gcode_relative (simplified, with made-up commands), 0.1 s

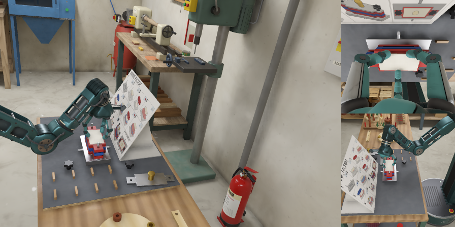R 556 143 101, -4 0 -100, -53 -85 2, 54, tips 0 -28 151, 26 15 151, -41 23 153. Base. Camera 304 -897 757, 44 78 -44, 90 -42 14

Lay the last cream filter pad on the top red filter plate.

G91 G1 X0.0 Y0.0 Z0.0 A0.2 B0.1 C0.0 S79.8
M100 (thumb) 0.0 -8.3 0.0
M100 (index) 7.0 4.3 0.2
M100 (middle) -6.3 3.9 0.0
